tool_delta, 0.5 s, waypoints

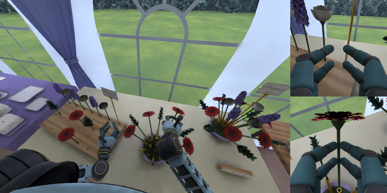R 153 487 277, 31 54 79, 87 18 -47, 2, tips 18 -9 131, 19 9 131, -19 10 131, -19 -9 131. L -205 546 278, -5 11 99, 100 -1 5, 16, tips 19 16 131, 19 -17 132, -19 -16 132, -19 16 131. Base. Camera 681, 0 72 69, 100 0 0

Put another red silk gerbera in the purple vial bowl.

R488501499500500500498t500503499i500494498m500496499r500504499 L500500500499499499501t500499500i500500500m500500500r500499500 B500499500
